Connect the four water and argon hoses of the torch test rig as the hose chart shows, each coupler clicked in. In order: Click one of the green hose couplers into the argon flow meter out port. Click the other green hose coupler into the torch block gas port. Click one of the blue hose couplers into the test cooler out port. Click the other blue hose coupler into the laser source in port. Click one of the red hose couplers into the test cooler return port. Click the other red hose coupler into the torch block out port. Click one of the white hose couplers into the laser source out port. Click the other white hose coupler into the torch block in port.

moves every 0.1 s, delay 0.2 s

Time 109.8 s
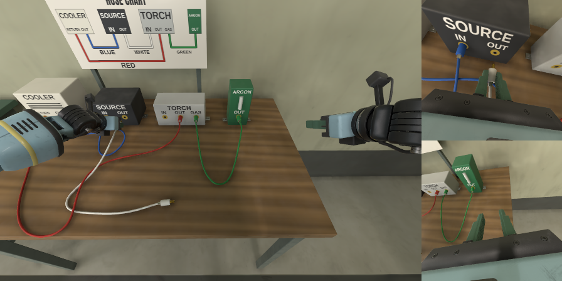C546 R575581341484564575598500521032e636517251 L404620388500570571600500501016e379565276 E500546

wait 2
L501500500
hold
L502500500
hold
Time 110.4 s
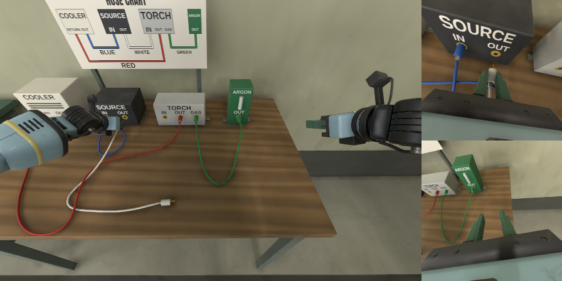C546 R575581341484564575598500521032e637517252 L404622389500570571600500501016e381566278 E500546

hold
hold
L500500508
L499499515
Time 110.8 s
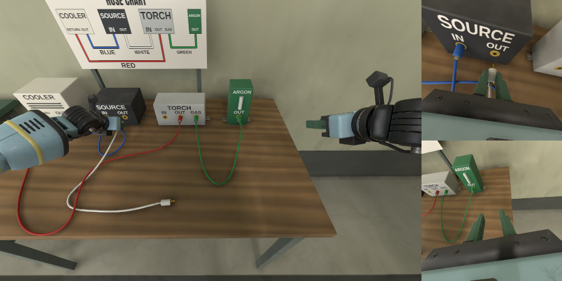C546 R575581341484564575598500521032e637517252 L405622389500570571600500501016e381567278 E500546

L499499516
L499499513
L499499511
L500499511
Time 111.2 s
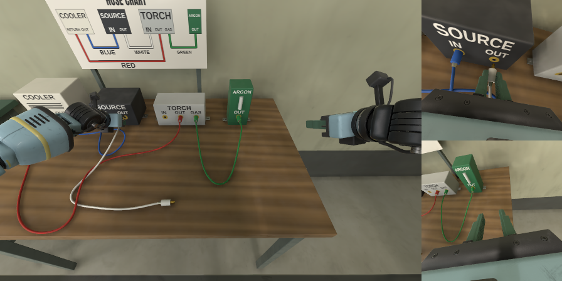C546 R575581341484564575598500521032e637517252 L405622394500571571600500500016e385567282 E500546

L500500511500500501500
L499500512
L499500513
L499500515501499500500
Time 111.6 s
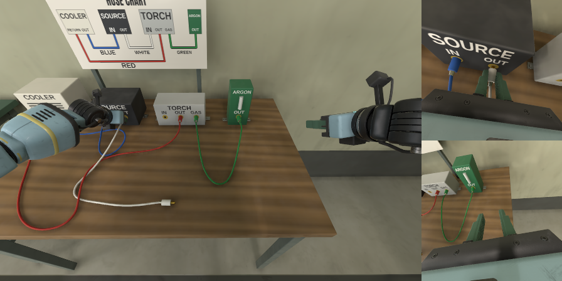C546 R575581341484564575598500521032e636517252 L405621399500571571600500500016e389567286 E500546

L499500514
L499500510
L499500506
L499500502
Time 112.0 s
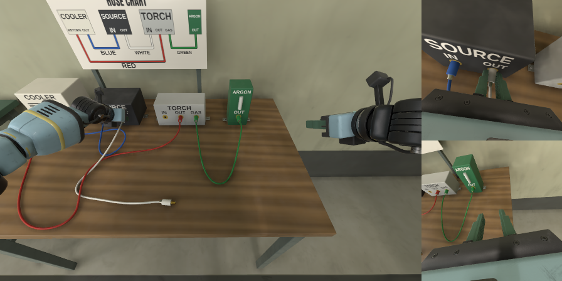C546 R575581342484564575598500521032e636517253 L405621401500572569600500501016e392567289 E500546

L499500500
L500500498
hold
hold
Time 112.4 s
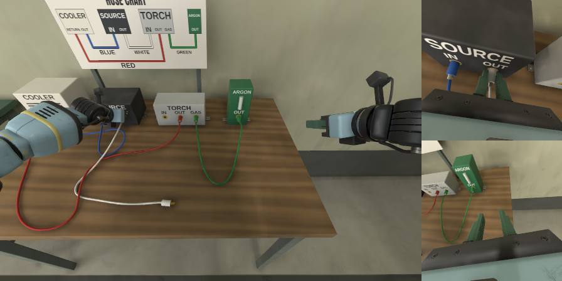C546 R575581341484564575598500521032e637517252 L405621399499571570600500501016e391567286 E500546

L501500499500500500516
L501500500
L501500500
hold
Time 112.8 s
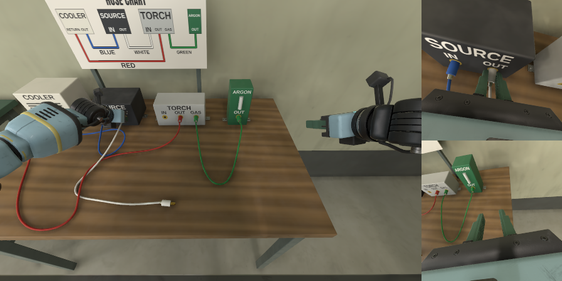C546 R575581341484564575598500521032e637517252 L405621399499571571600500501022e390567286 E500546

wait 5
L499500500
hold
L499500500
hold
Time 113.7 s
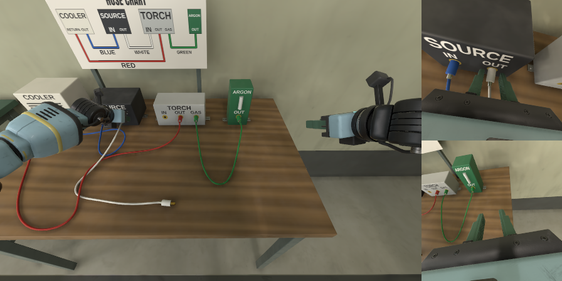C546 R575581341484564575598500521032e637517252 L405621400499571571600500501032e391567286 E500546

hold
L500494493
L501487485500501500500
L502480475500503499500e473486481
L506478466500505499500
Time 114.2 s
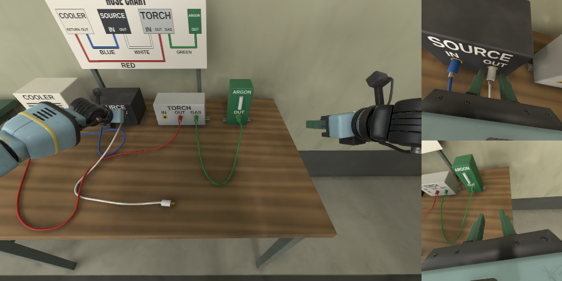C546 R575581341484564575598500521032e636517251 L405620397499571571600500501032e389567285 E500546

L511482461500511500500
L517488461500516500500
L519495465500518499500
L519499469500519499500
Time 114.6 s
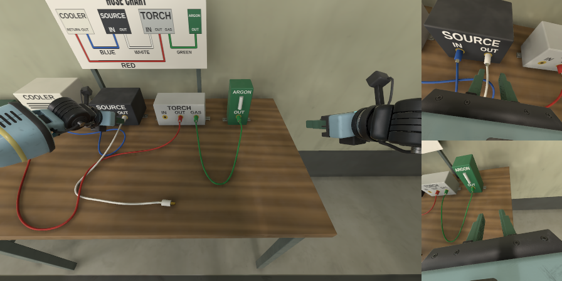C546 R575581341484564575598500521032e637517252 L408611383507570571599501489032e377561275 E500546

L519501471500519500500
L520501472500519500500
L520502471500519499500
L518501471500518499500
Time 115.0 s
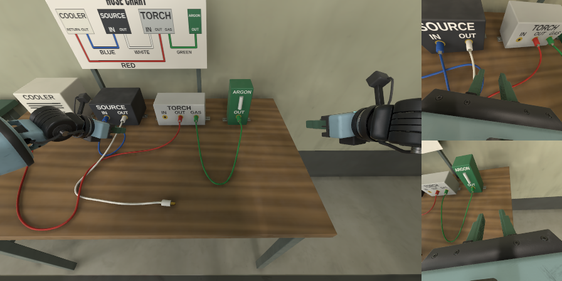C546 R575581341484564575598500521032e637517252 L416611370527570566593500462032e369560265 E500546

L518501471500518500500
L518501471500519500500
L518502471500519499500
L518501471500518499500
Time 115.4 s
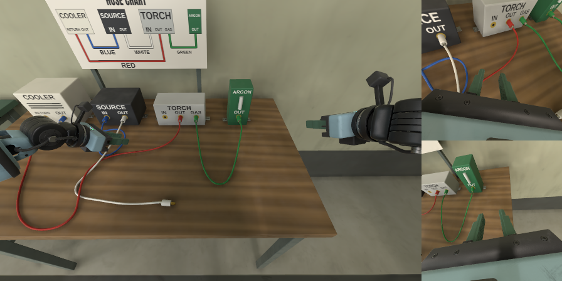C546 R575581341484564575598500521032e637517252 L425611357544570557579500438032e365559259 E500546

L518502470500518500500
L517501470501519500500
L517502470500519500500e498498496
L517501471500518499500
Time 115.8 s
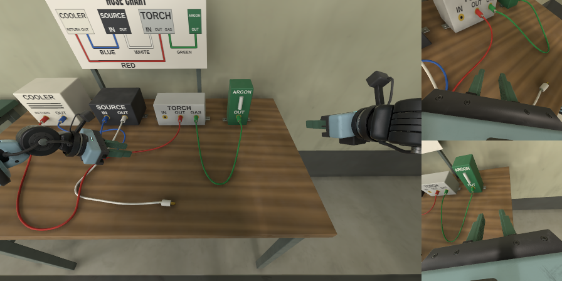C546 R575581341484564575598500521032e637517252 L432612344558569543559500419032e363559255 E500546

L517501470500518499500
L516501469500519500500
L516500470500519500500
L516501470499518499500
